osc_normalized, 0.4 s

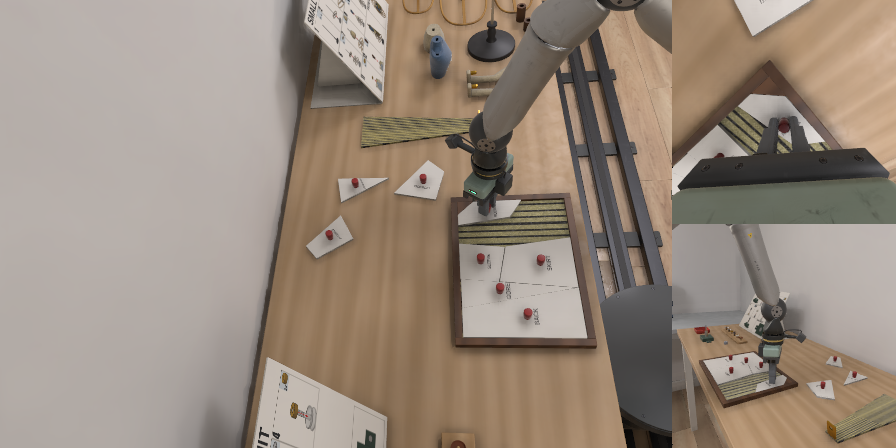R 474 -87 32, 0 0 -100, -58 -81 0, 17. Base. Camera 552 694 1062, 19 -58 -80, -98 -8 -17

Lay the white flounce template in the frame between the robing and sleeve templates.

[0.008, 0.000, 0.037, 0.000, 0.000, 0.000, 0.31, 0.000, 0.000, 0.000]
